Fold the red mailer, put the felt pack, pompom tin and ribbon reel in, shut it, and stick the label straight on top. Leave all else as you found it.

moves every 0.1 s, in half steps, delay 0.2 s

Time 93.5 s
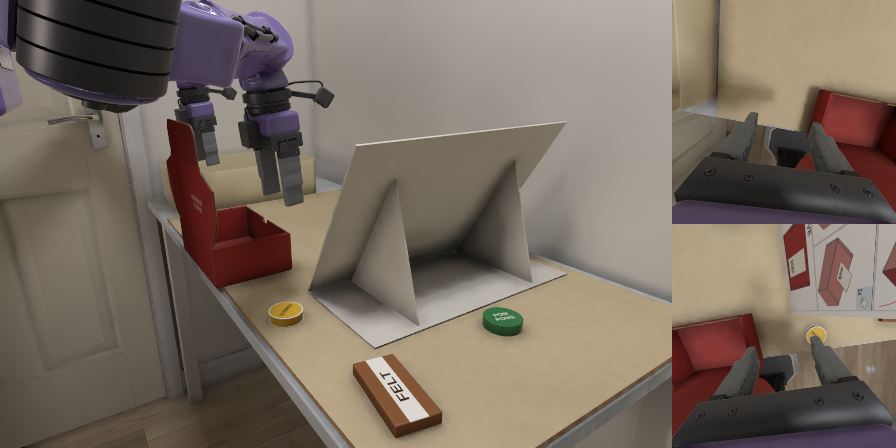C518 R482547422508600506554501416070e468493338 L428547506507600505554500416069e352488541

B534500501
B516500501
hold
hold
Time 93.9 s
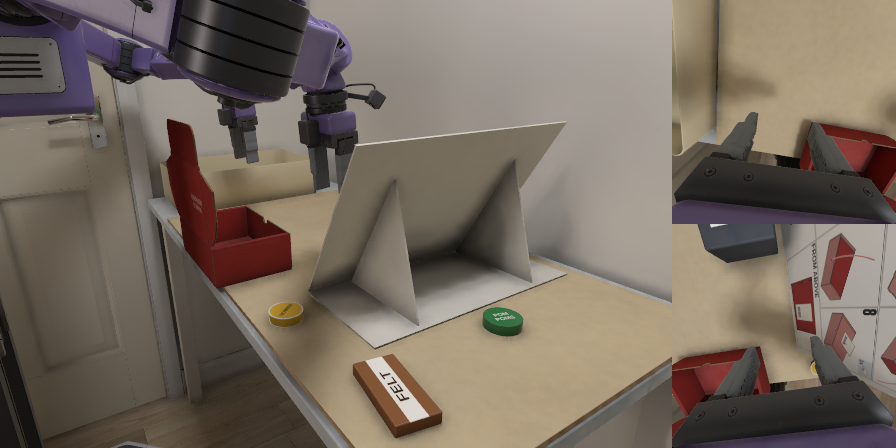C518 R498548432507600505554501416070e480493345 L444548516506600505554500416069e363488548

hold
hold
hold
R505466496500516503500 B500500500
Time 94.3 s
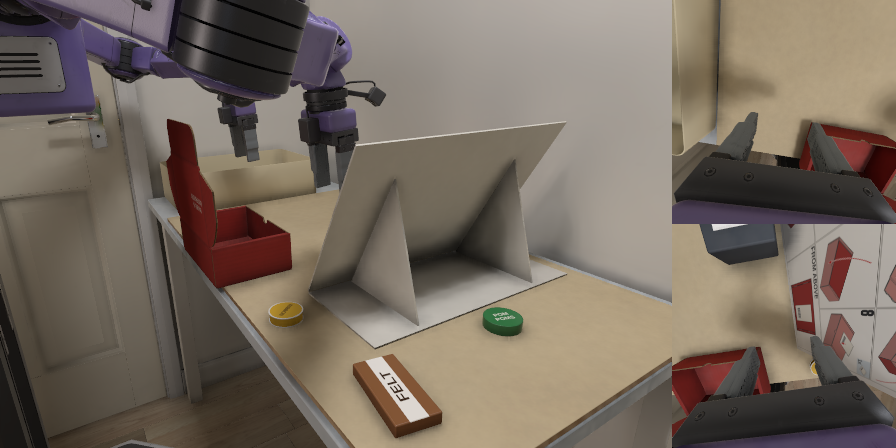C518 R497547431507600506554501416070e481493346 L443547515507600505554500416069e364488549

R506426485502534507503
R520388467504554511500
R533376450505564514500
R549380432504568515500
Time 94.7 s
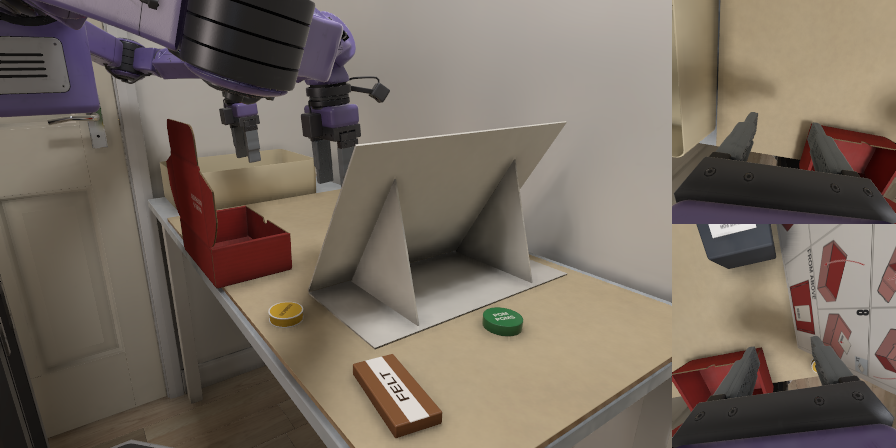C518 R498544431506600505549502413073e481492345 L443548516507600505554500416069e364488549

R560388415504570515504
R566402399504568515500
R569414389504568515500
R571432380504566515500e463446437
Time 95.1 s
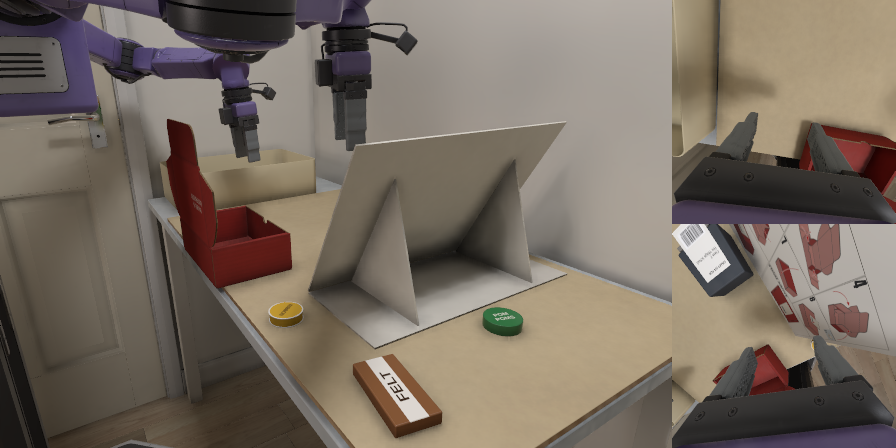C518 R504525422501600507515506401077e480484339 L443548516507600505554500416069e364488549

R571450373505564514503e455450436
R563480364505562514500e446454432
R553508360505560514500
R537542362503558512500
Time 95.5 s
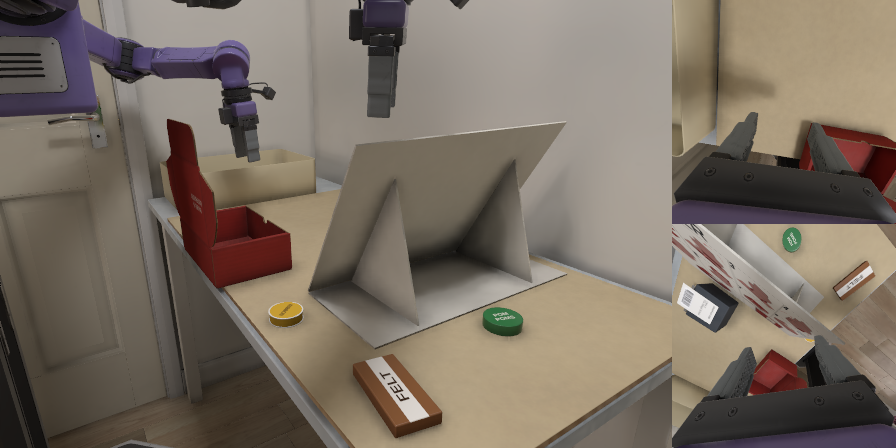C518 R515513404496599510477508403080e475475328 L443548515507600505554500416069e364488549

R522570368503556512500
R505596381502554511500
R492612394502552511503
R483624407503548510500
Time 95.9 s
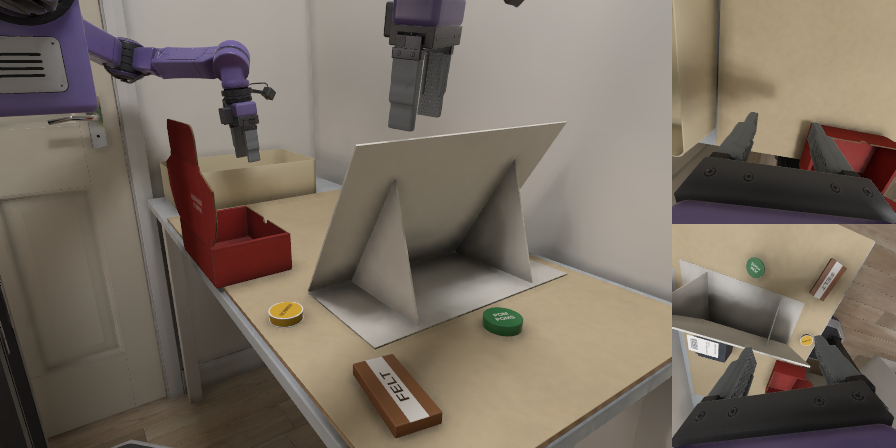C518 R522517382492599514447508416080e465470318 L443548515507600505554500416069e364488549

R478630416503546510500
R474636425503546510500
R472638431503544510500
R471642438503544510500
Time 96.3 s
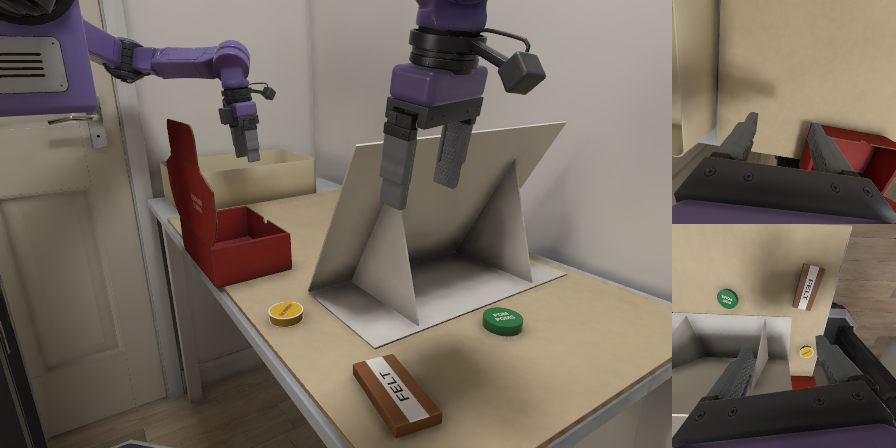C518 R521535366491598518426505433083e456466312 L443548515507600505554500416069e364488549

R471642448503542510500
R475626466502534507500
R482604484501524506500
R490566497
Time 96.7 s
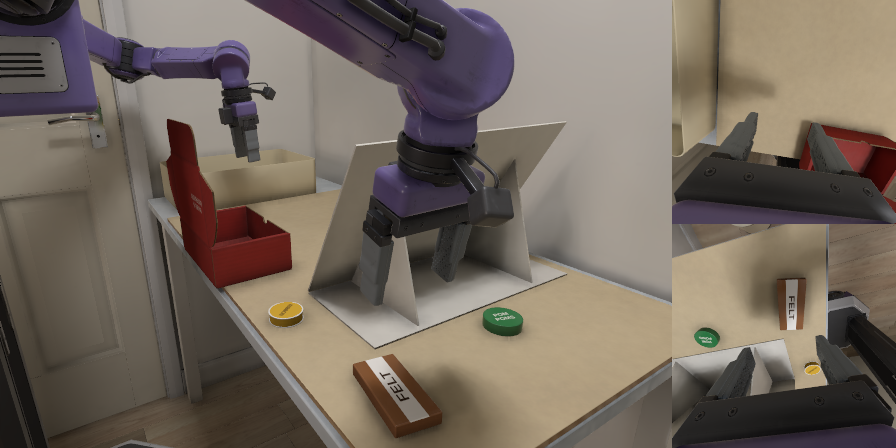C518 R516561355490597523410501456083e455468311 L443548515507600505554500416069e364488549

R496534502500506500500
R499512502
hold
hold
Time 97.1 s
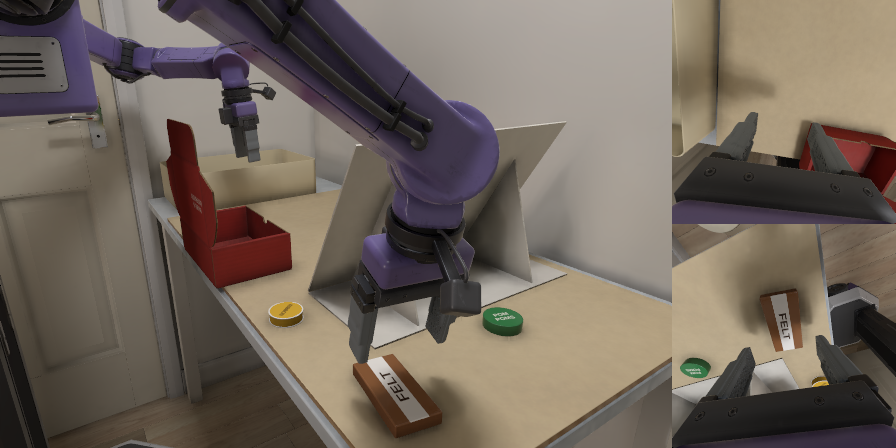C518 R514571354490597524407499463083e457470313 L443548515507600505554500416069e364488549

hold
R499518502
R498538503
R495554504
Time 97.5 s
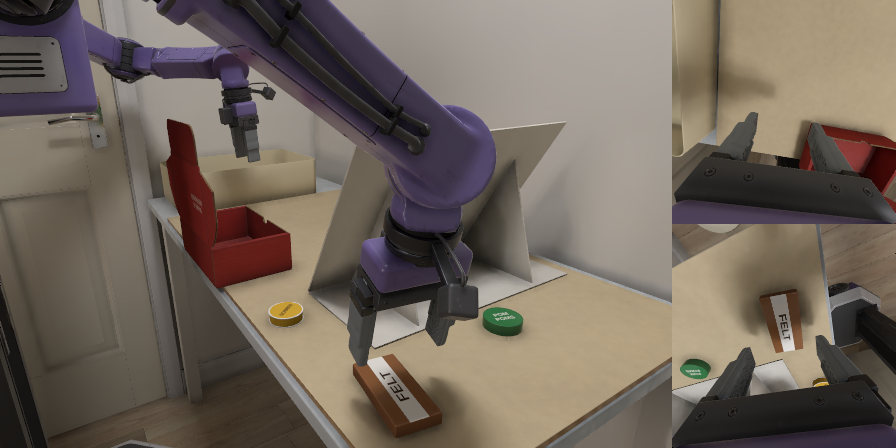C518 R514572354490597524407500463083e457470313 L443548515507600505554500416069e364488549

R496560505
R496562502
R496558505
R498542503
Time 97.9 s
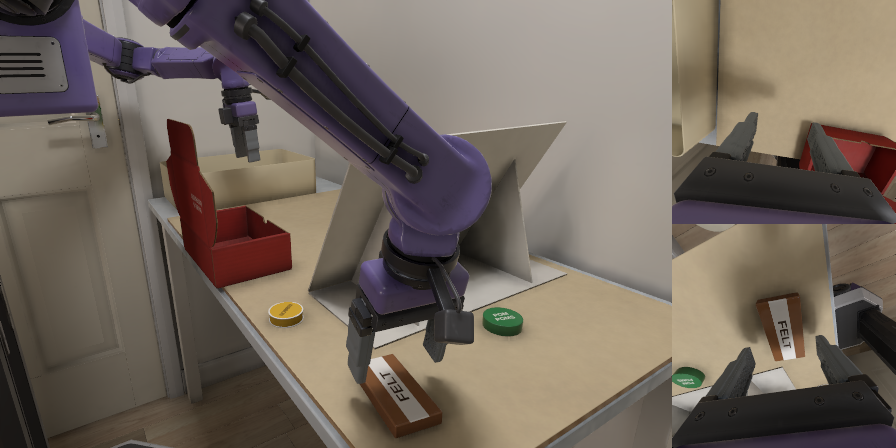C518 R514579354490597524407500463083e460473314 L443548515507600505554500416069e364488549

hold
hold
R498502499
hold
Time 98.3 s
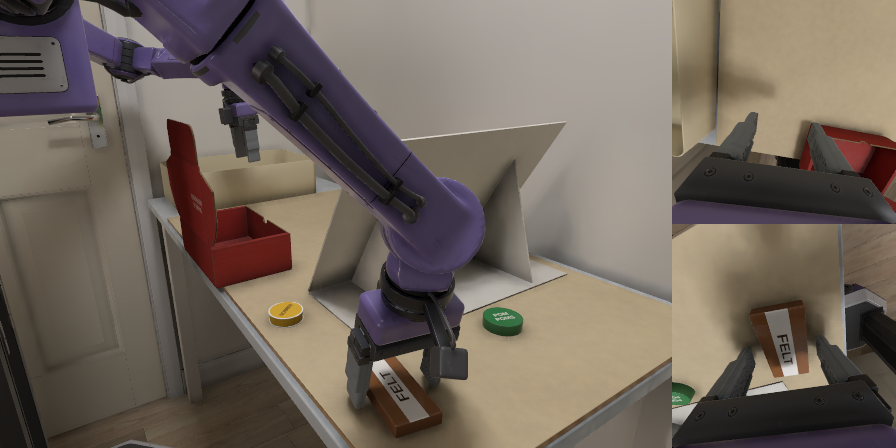C518 R513586355490597524407500463083e462476317 L443548515507600505554500416069e364488549

R498500499500500500497
R500500500500500500496
R500500500500500500497
hold
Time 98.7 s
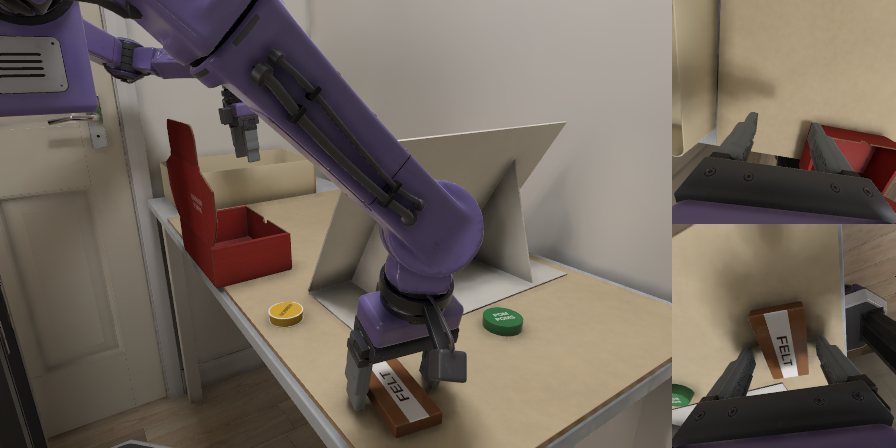C518 R513587355490597524407500463080e463476317 L443548515507600505554500416069e364488549

R500500500500500500497
hold
R500500500500500500497
hold
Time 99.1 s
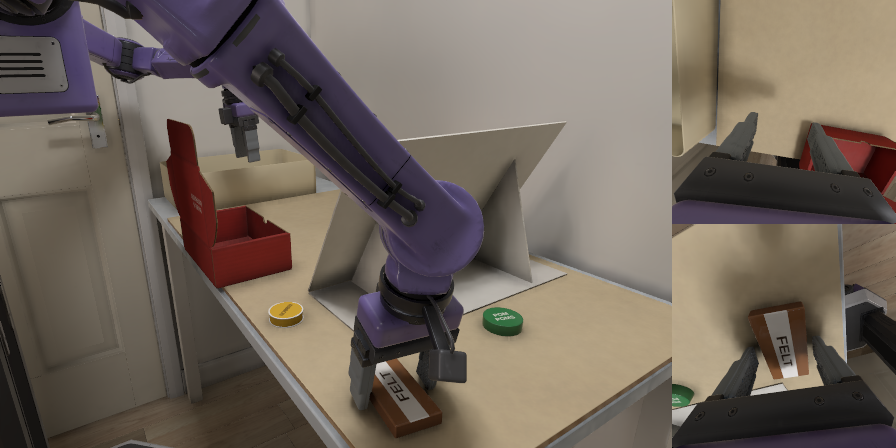C518 R513587355490597524407500463074e463476317 L443548515507600505554500416069e364488549

R500500500500500500497
hold
R500500500500500500497
hold
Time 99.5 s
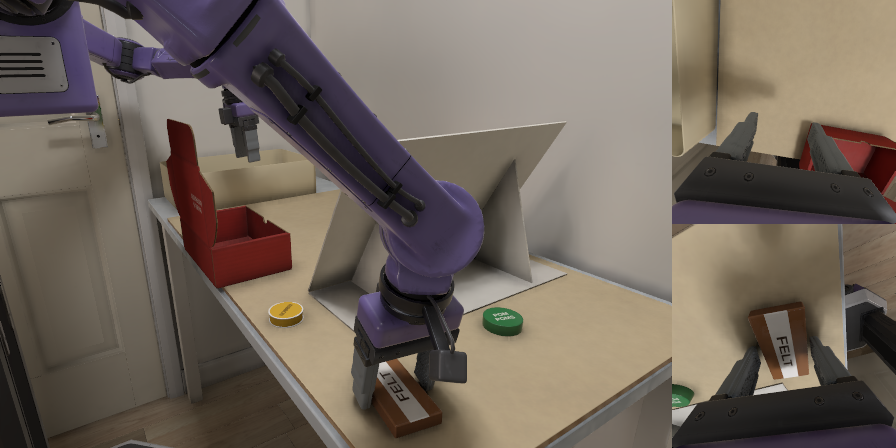C518 R513587355490597524407500463068e463476317 L443548515507600505554500416069e364488549

R499500502500500500497
hold
R499500502500500500497
hold
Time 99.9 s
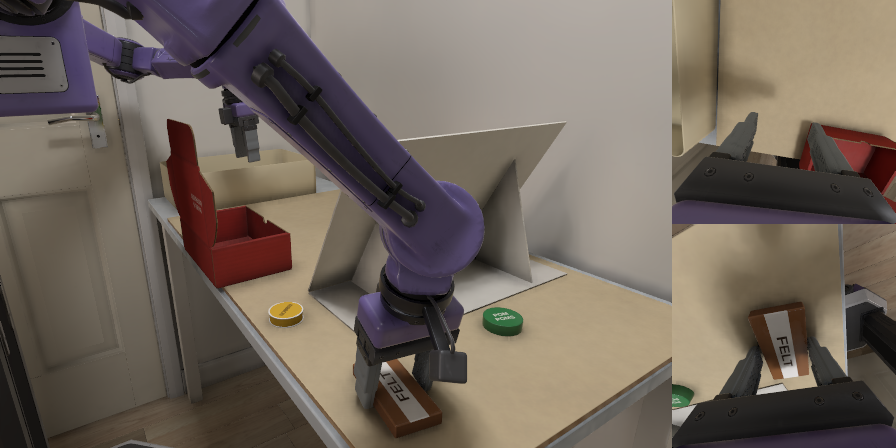C518 R513587355490597524407500463062e463476317 L443548515507600505554500416069e364488549

R500498500500500500497
hold
R500500500500500500497
R500500500
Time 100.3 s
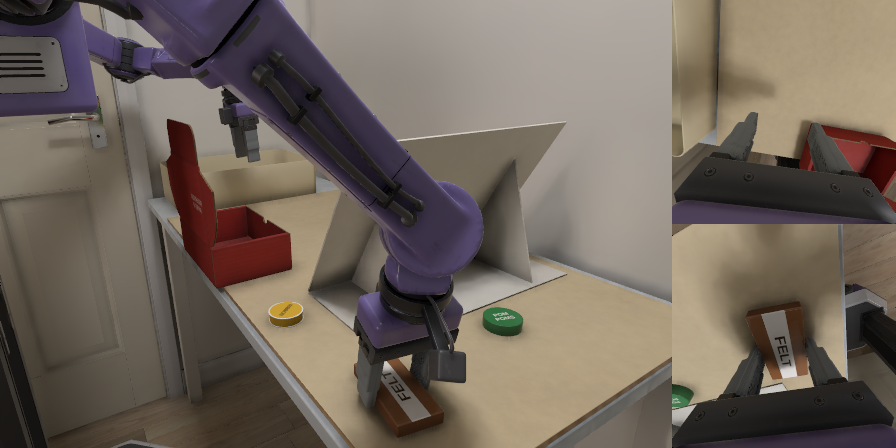C518 R513587355490597524407500463056e463476317 L443548515507600505554500416069e364488549

R500500500500500500497
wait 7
R500462500
R501422498500502500500
R507378498
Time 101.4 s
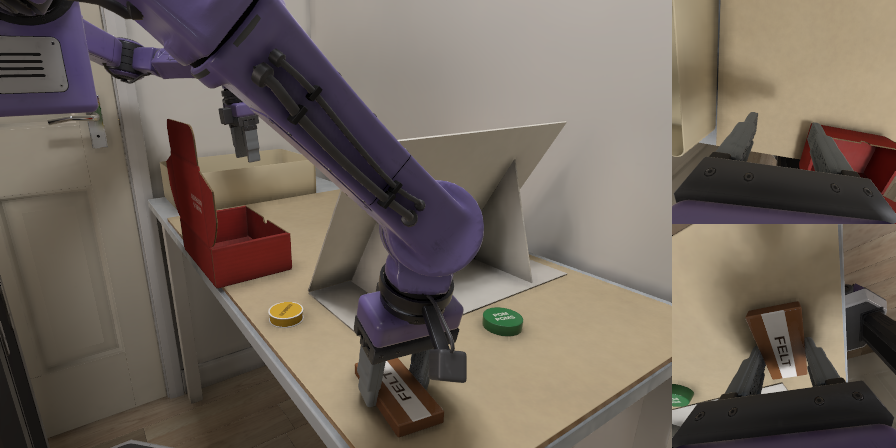C518 R513587355490597524407500463054e463476317 L443548515507600505554500416069e364488549

R510356497500504500500e453446469 Le500500500
R519342502
R525338507
R536340519
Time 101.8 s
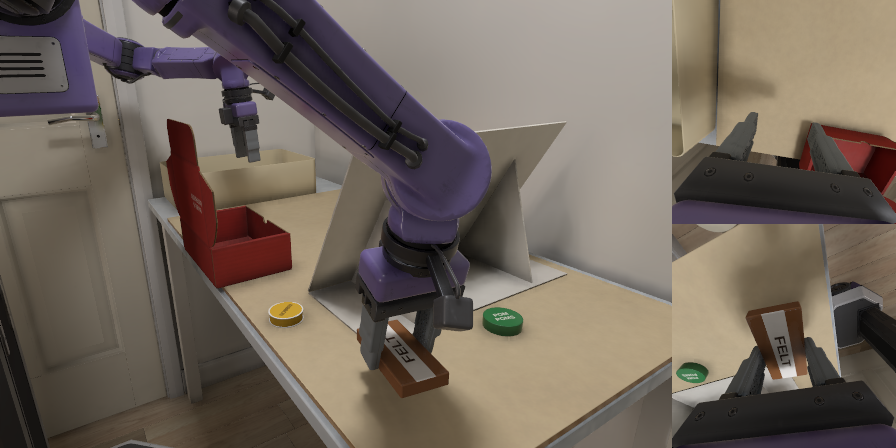C518 R514572355491597524407500464054e457470313 L443548515507600505554501416069e364488549

R541344531
R547350548
R550356563499498502500
R554366581499496502500
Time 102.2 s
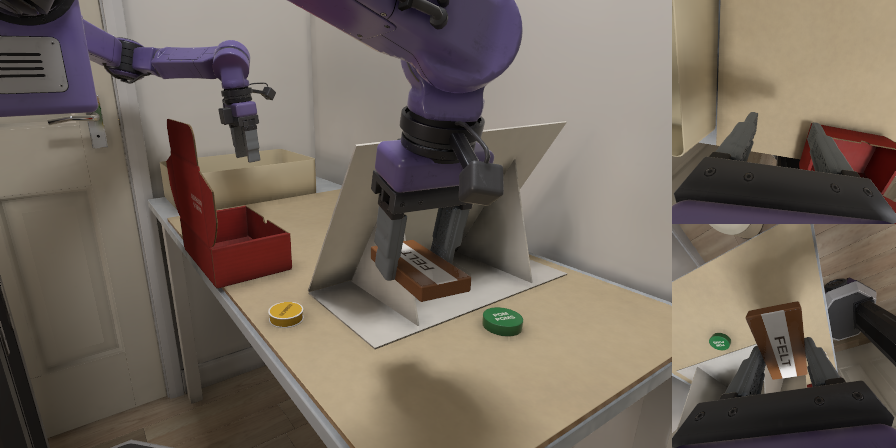C518 R519546357491597524406500465054e452465310 L443548515507600505554501416069e364488549

R555378597500494500500
R553394613502490501500
R547408626502488501500
R538426642500486500500e593542593
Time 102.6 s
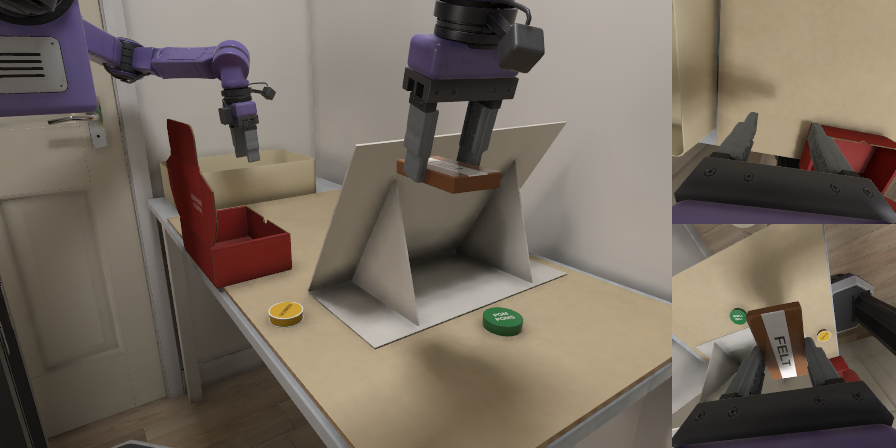C518 R527525368491597524407500464054e459468314 L443548515507600505554501416069e364488549

R529442650500484500500e590532600
R515460659500482500500e582528607
R502474660500478500500
R485490662501474498500
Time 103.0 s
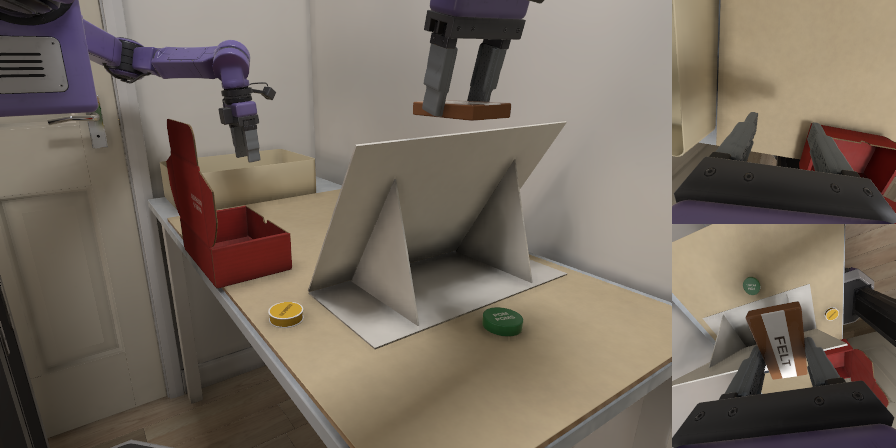C518 R534512389488597523410499457054e474474327 L443548515507600505554501416069e364488549

R471504658501472498500
R451518654501468498500
R436530645500466500500
R419540634500462500500
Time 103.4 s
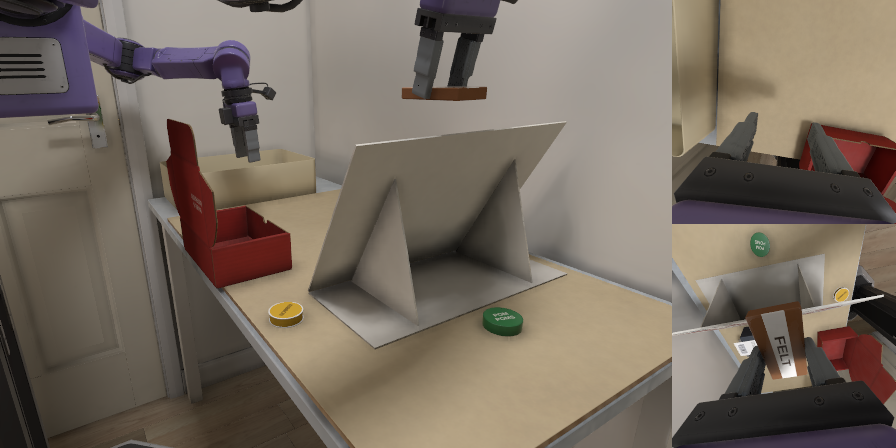C518 R532509417485597521417499444054e486477348 L443548515507600505554501416069e364488549

R406548624500460500500e514532571
R394556613503456500500e509538564
R386560602503454500500e504542561
R378564588503450500500e501542556
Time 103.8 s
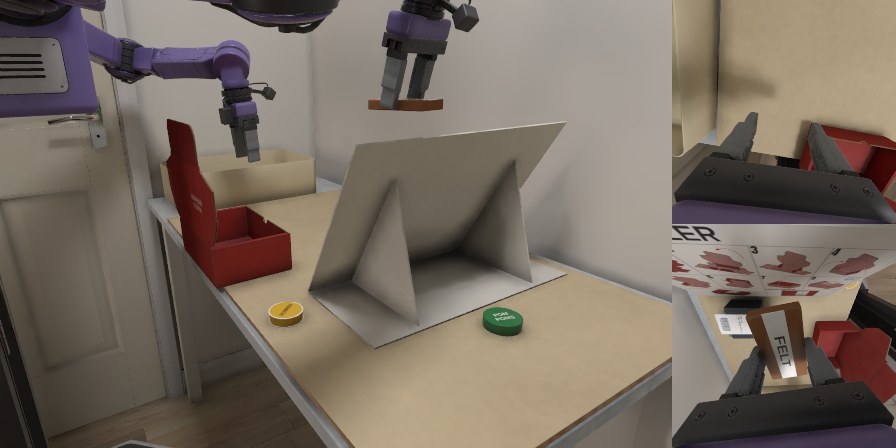C518 R522515436482597518429499430054e489479357 L443548515507600505554501416069e364488549

R372566579500448500500
R367570570500444500500
R365570563502442501500
R362572553502440501500
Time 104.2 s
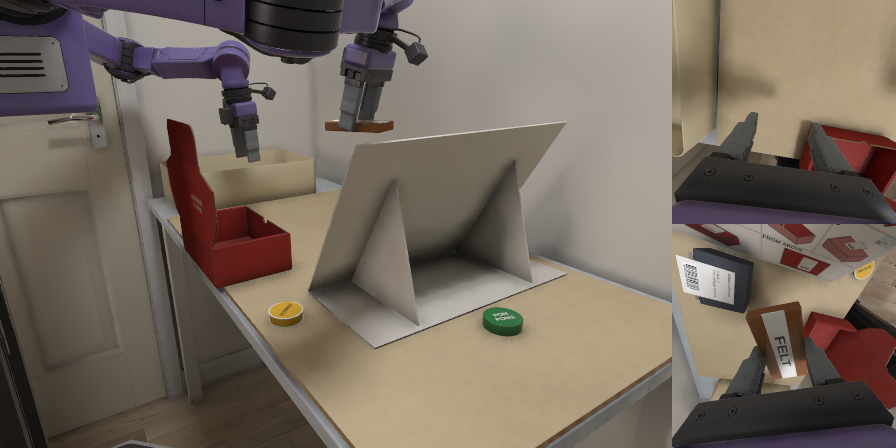C518 R504525452478597513450500414054e489486366 L443548515507600505554501416069e364488549

R361572548502438501500
R360572539500436500500
R358574535500434500500
R357574530500432500500
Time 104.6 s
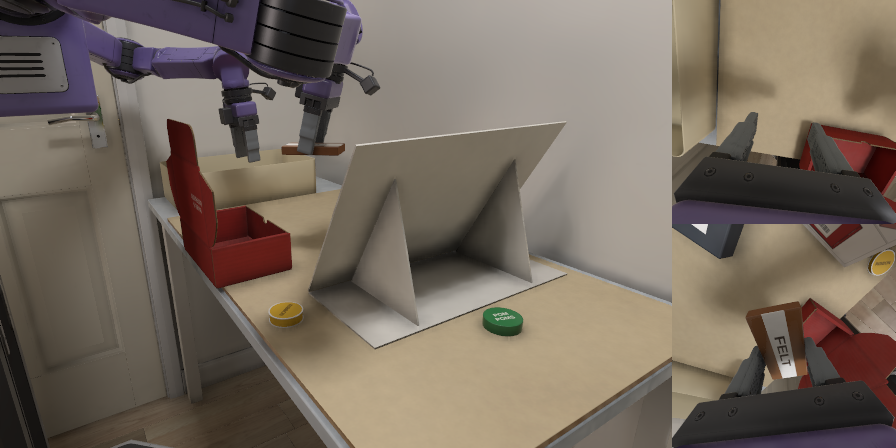C518 R482536461475597505480500402054e488491375 L443548515507600505554501416069e364488549

R358576525502432501500
R359580521502432501500
R364582515502432501500e464540571
R388580508500442500500
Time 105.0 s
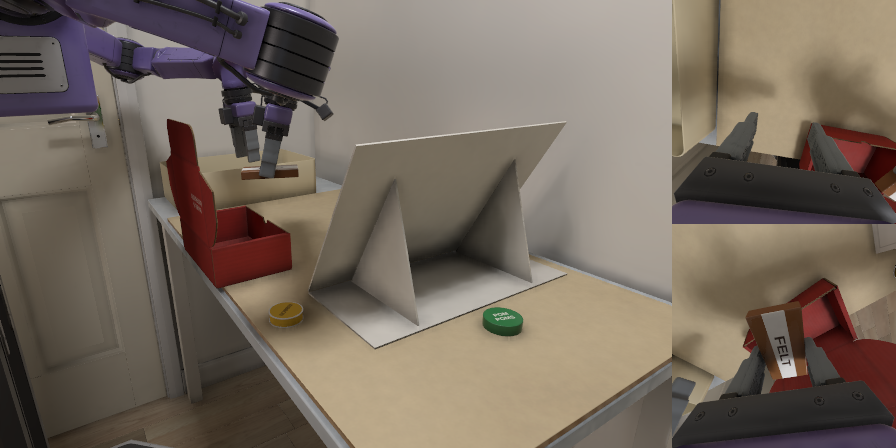C518 R457550467475597494522499402054e484497389 L443548516507600505554501416069e364488549

R419572501500456500500
R453550499502474501500
hold
hold
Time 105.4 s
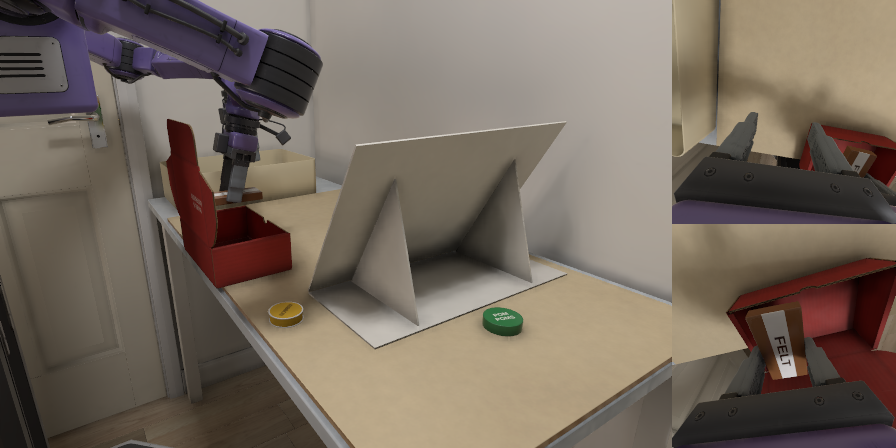C518 R441561469478597487549499413054e480502397 L443548516507600505554500416069e364488549

hold
R500500500500500500500
hold
R501512498
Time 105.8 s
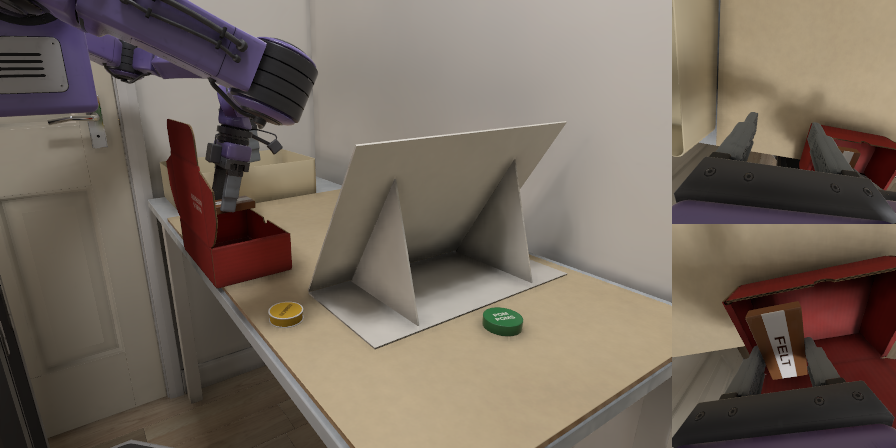C518 R438564469478596486553500415054e479503398 L443548515507600505554500416069e364488549

R501534498
R500556497
R498570499
R500576500
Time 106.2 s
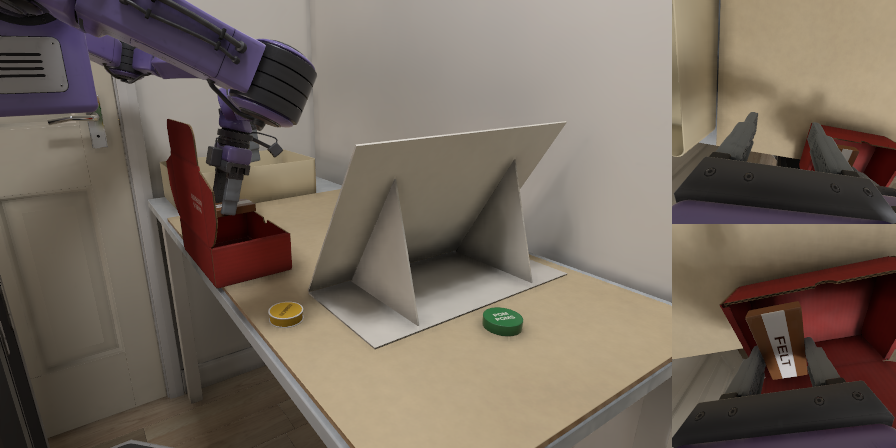C518 R438567468478596486553500415054e479504398 L443548515507600505554500416069e364488549

R500576500
R500570500
R498558499
R501540498501500498509
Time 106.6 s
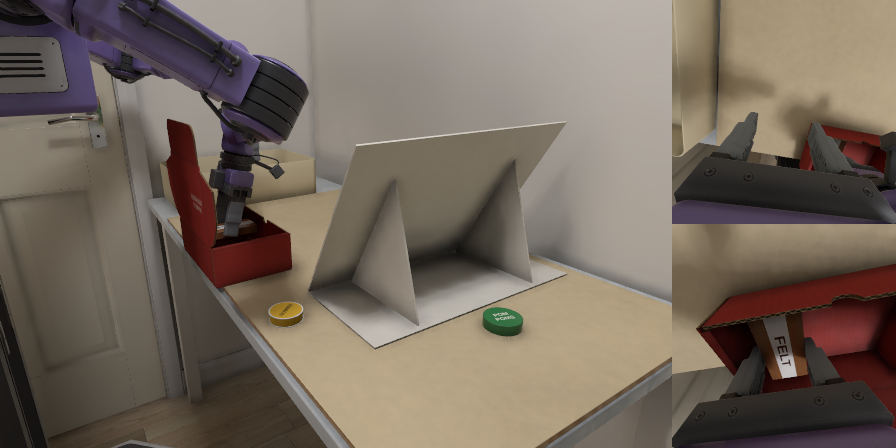C518 R438579469478596486553500415054e476508398 L443548516507600505554500416069e364488549

R500522500
hold
R500504500500500500500
hold
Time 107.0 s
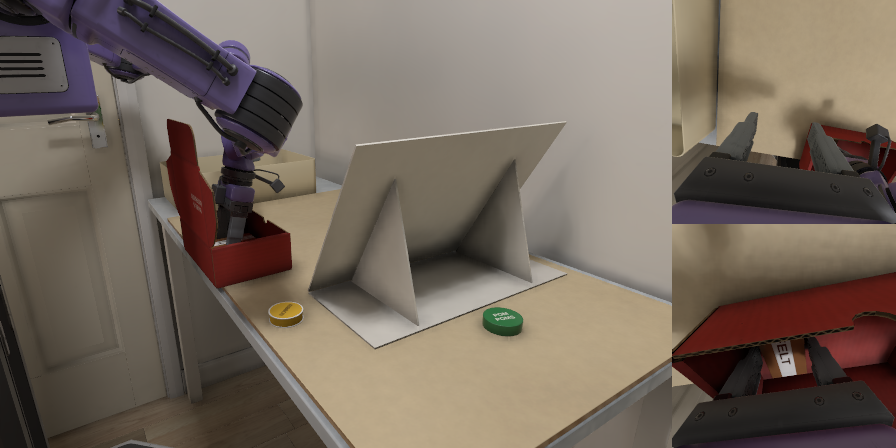C518 R438585468478597486553500415063e473512398 L443548515507600505554500416069e364488549

hold
hold
R500458500
R501418498500500500503
R506374495503496500500e538450489
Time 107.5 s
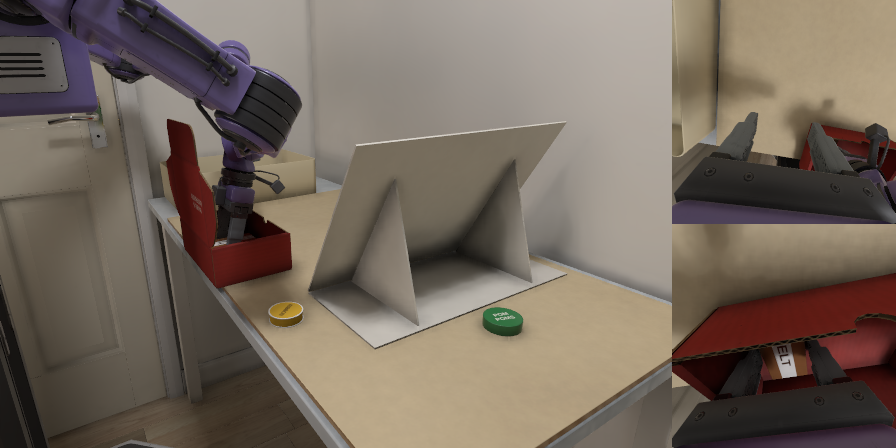C518 R438586468478597486553500415063e473512398 L443548515507600505554500416069e364488549

R512356481503492500500e545440477
R528356456506488499500
R546364427506486499503
R562380404507484498500
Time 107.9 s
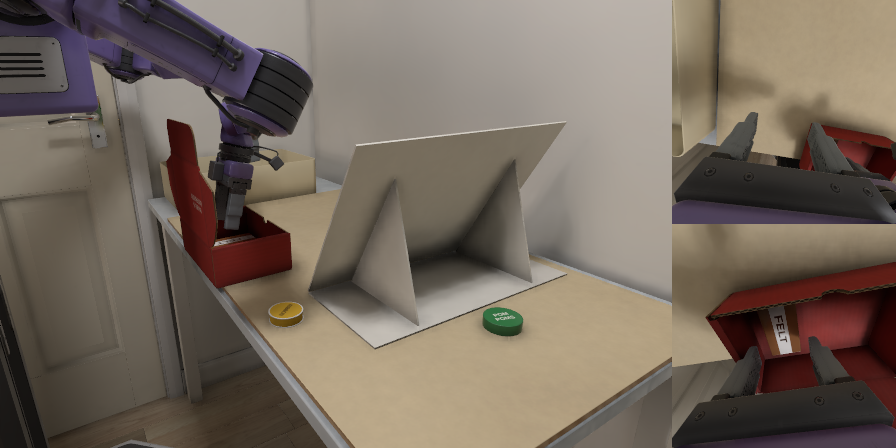C518 R439570468478597487555501416066e478505396 L443548516507600505554500416069e364488549

R570390390507482498500
R577398382507482498500
R579402379507480498503
R580406378507480498500
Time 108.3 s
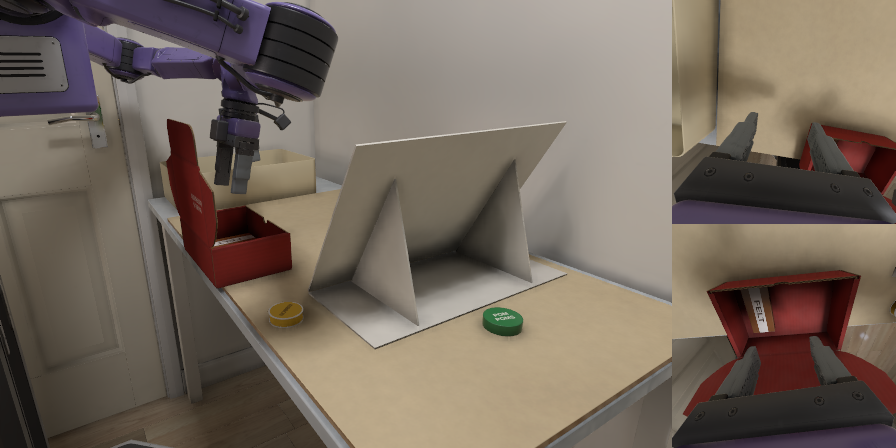C518 R448548453481598490562504422069e488491377 L443548515507600505554500416069e364488549

R583410377507478498500e487430352
R586416377505476496500e471436353
R590418375505476496504
R593424374505474496500
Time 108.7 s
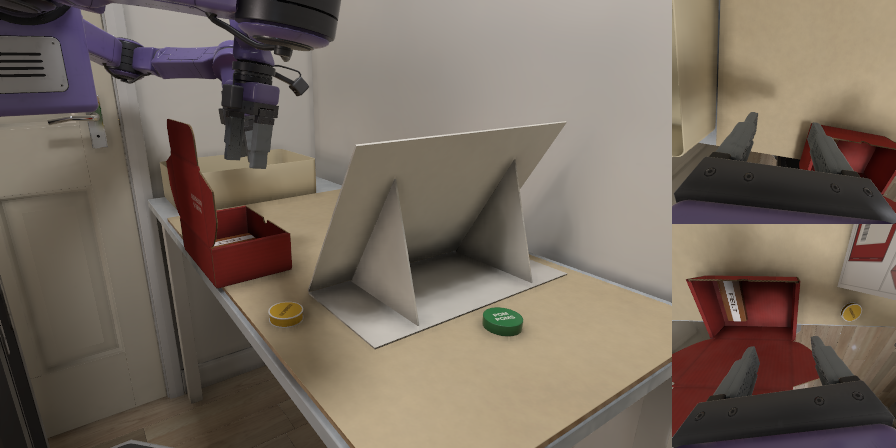C518 R461533434483598493570507429072e487480353 L443548515507600505554500416069e364488549

R597428375507472498500
R601434376507470498500
R606438377507468498504
R612448379508468496500
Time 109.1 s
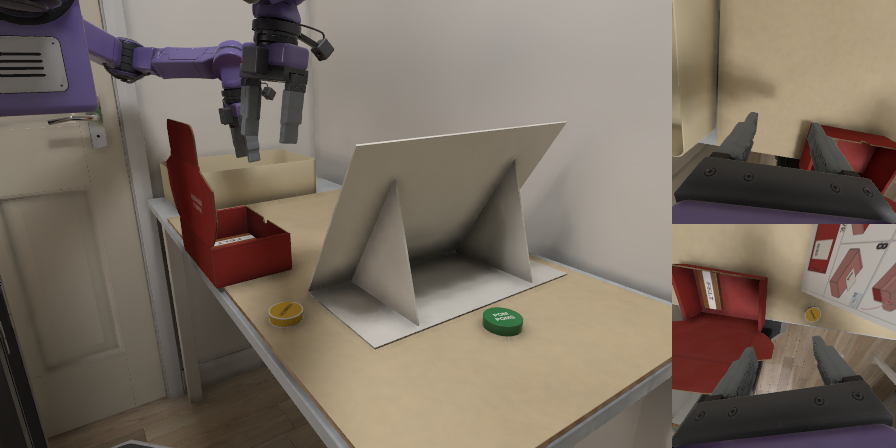C518 R474522417486599494579507439076e480473336 L443548515507600505554500416069e364488549

R616456380508466496500
R625468384508464496500
R632480389508462496500
R640500398508460496500
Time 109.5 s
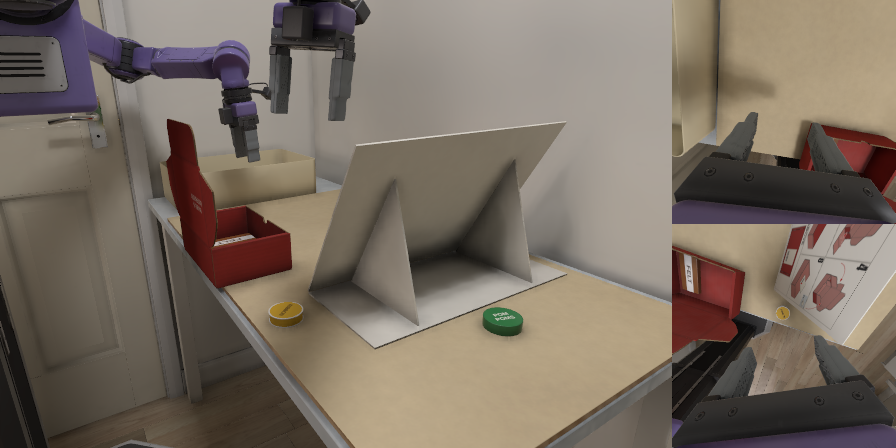C518 R493513396489599498589509456080e466468319 L443548515507600505554500416069e364488549

R644518409508458496503
R648544427509456494500
R647568448509454494500
R639592475509452494500e549514547
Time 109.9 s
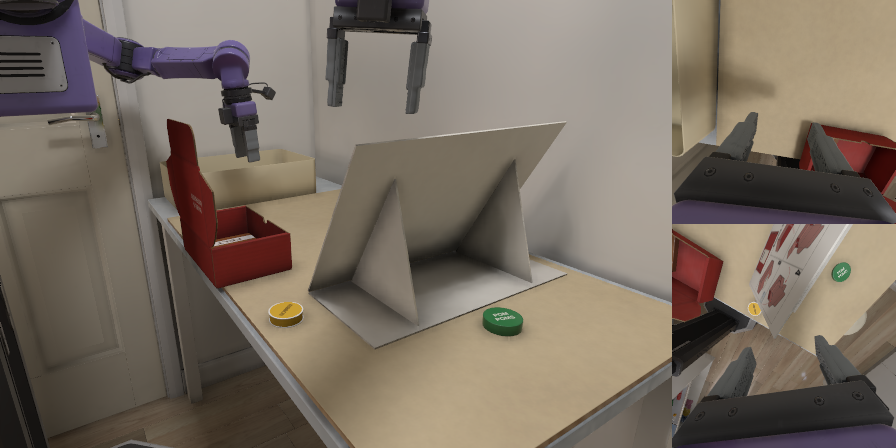C518 R512512382491600500596509473082e464468318 L443548515507600505554500416069e364488549

R630610498509452494500e560524560 Le501504498
R617626518509450494500
R605634534510450493500
R591644546510448493500
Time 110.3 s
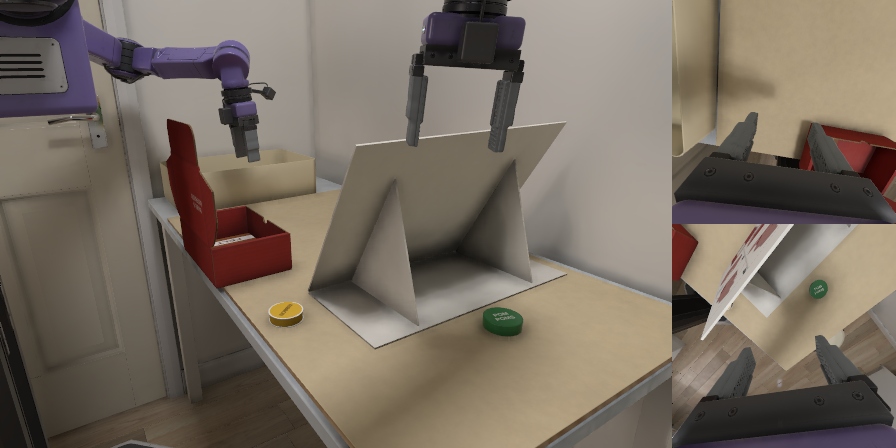C518 R534524376492600504600508499083e471470324 L443548515507600505554500416069e364488549

R577648554512448494500
R565652557512446494500
R553652555512448494500
R536640545509456494500
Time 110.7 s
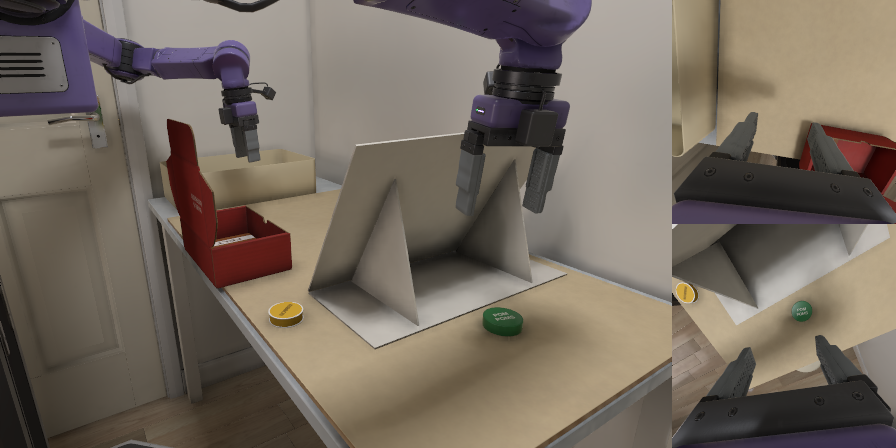C518 R549545382492599508596505527083e481476338 L443548515507600505554500416069e364488549

R519618532506468495500
R505578516
R501542506
R500516500501496498500
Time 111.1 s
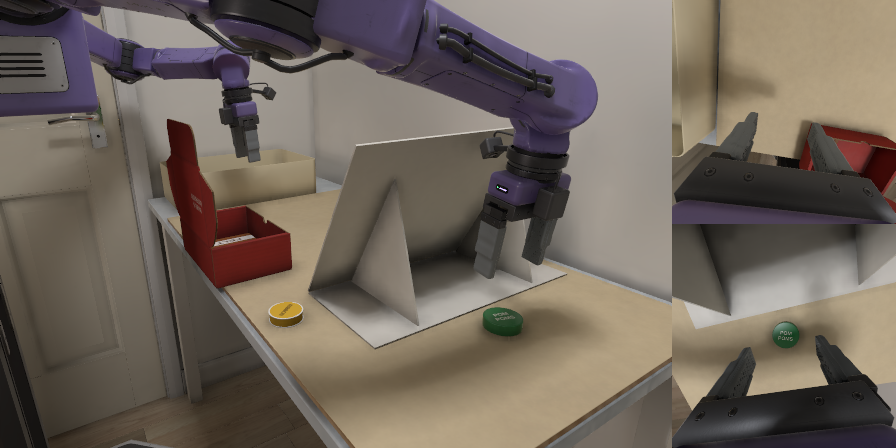C518 R556567390491599511587502550083e486486354 L443548516507600505554500416069e364488549

hold
hold
hold
hold
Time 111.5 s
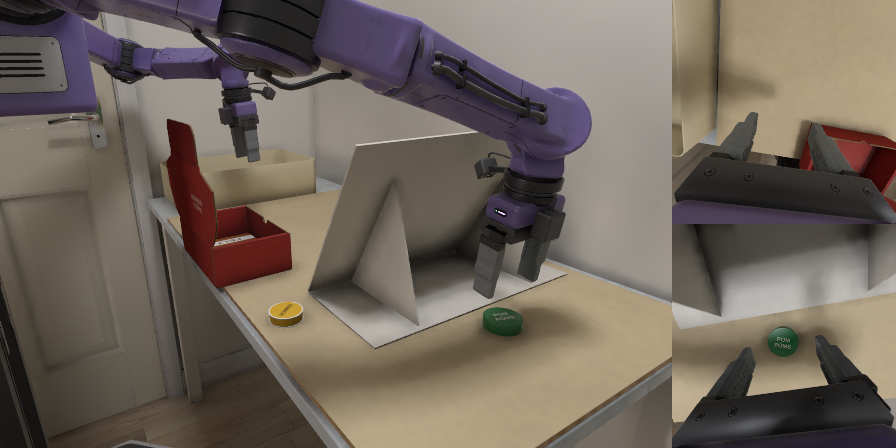C518 R556572391492599512584500554083e487489357 L443548515507600505554500416069e364488549

R500518500
R501538498
R501554498
R501560498
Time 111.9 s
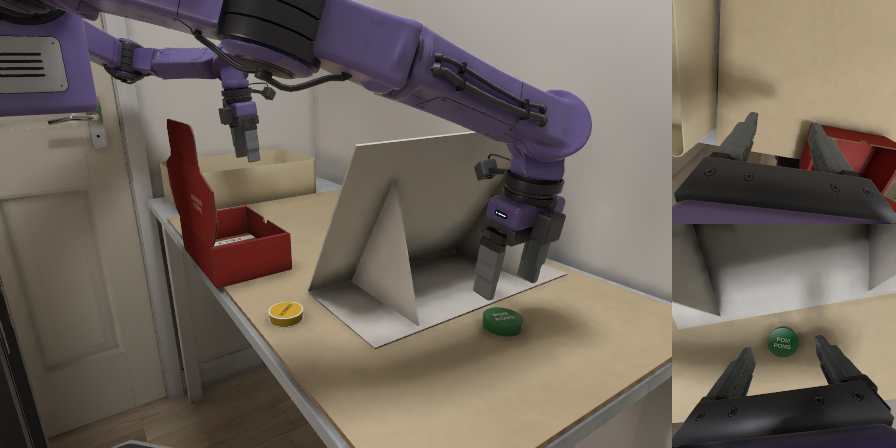C518 R556573391492599512584500554083e487489357 L443548515507600505554500416069e364488549

R501562498
R500558497
R500542497
R500524497
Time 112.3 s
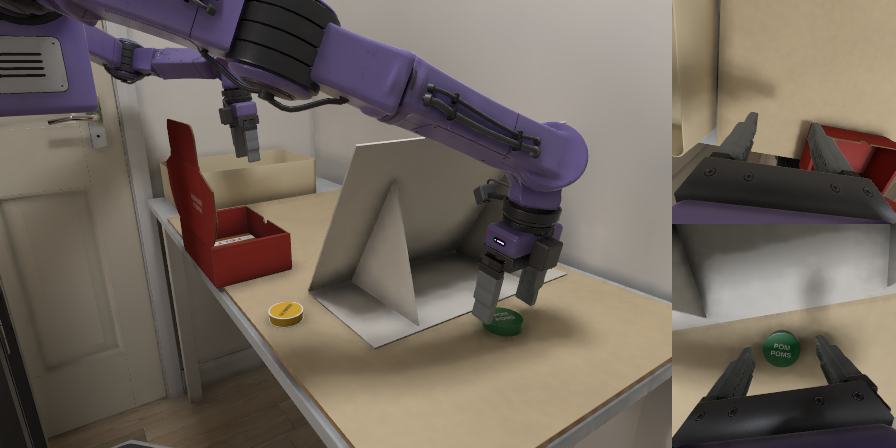C518 R556583390492599512584501554083e486494364 L443548515507600505554500416069e364488549

hold
hold
hold
R500500500498500499497
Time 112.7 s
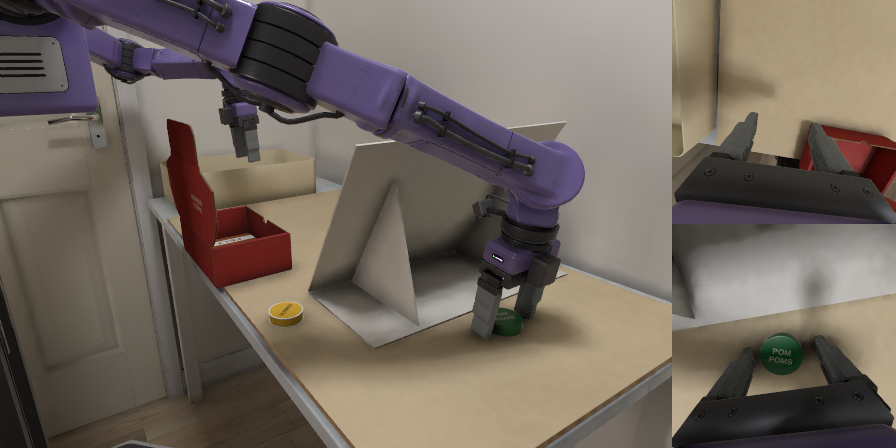C518 R556587390492599512584500554083e486498370 L443548515507600505554500416069e364488549

R500500500500500500496
hold
R500500500500500500497
hold
R500500500500500500497
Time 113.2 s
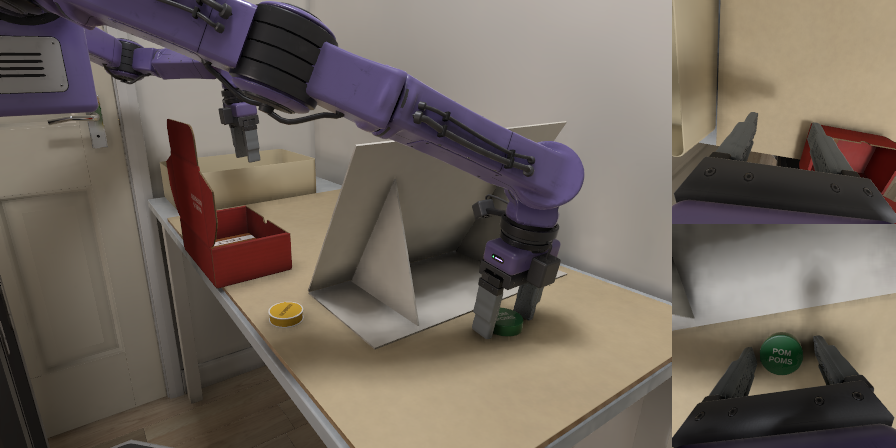C518 R556587390492599512584500554079e486498370 L443548515507600505554500416069e364488549

hold
R500498500500500500497
hold
R500498500500500500497
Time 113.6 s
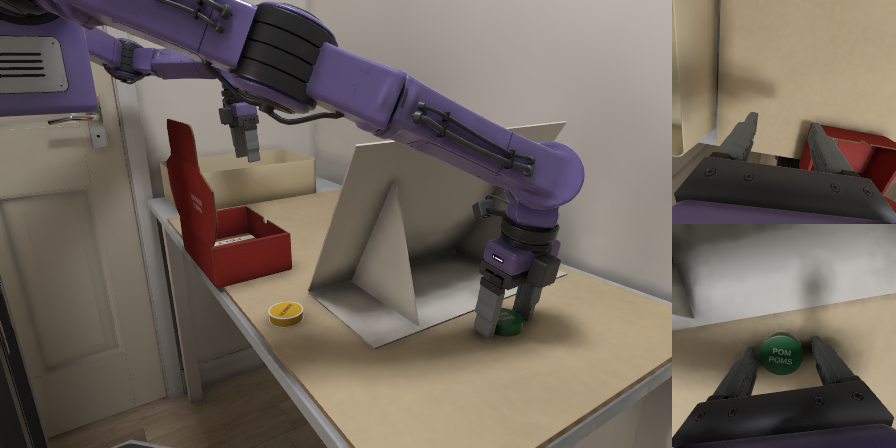C518 R556587390492599512584500554073e486498371 L443548515507600505554500416069e364488549

R500500500
R500500500500500500497
hold
R500500500500500500497
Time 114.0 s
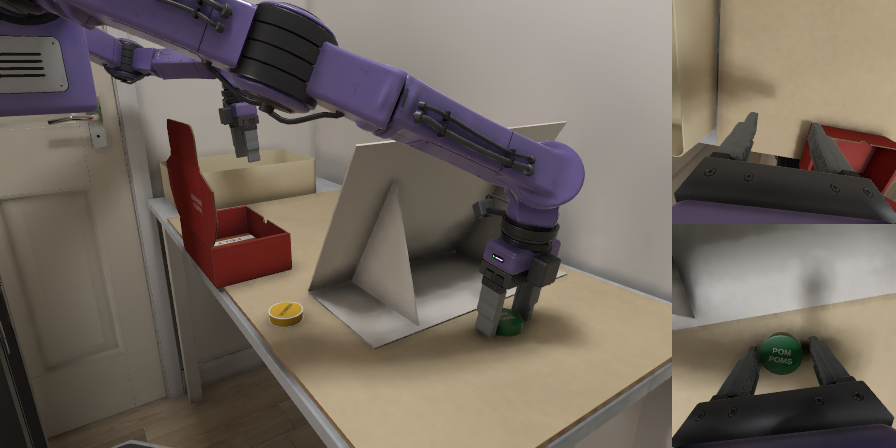C518 R556587390492599512584500554067e486498370 L443548515507600505554500416069e364488549

hold
R500500500500500500497
hold
R500500500500500500497
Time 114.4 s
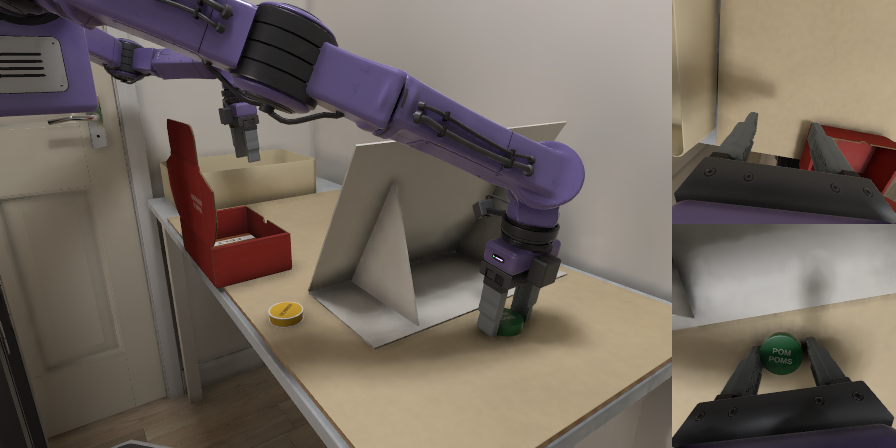C518 R557587390492599512584500554061e486498371 L443548515507600505554500416069e364488549

hold
R500500500500500500497
hold
hold
